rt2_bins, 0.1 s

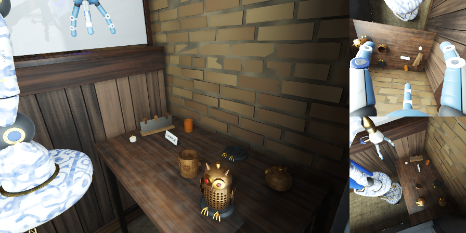R 317 211 594, 0 0 -100, 0 100 0, 142, tips 0 -82 147, 71 41 147, -71 41 147. Base. Camera 385 -616 561, 23 89 -38, 96 -28 -7

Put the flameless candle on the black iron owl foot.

0 128 128 128 128 128 128 0 128 128 128 128 128 128 128 128 128 145 130 128
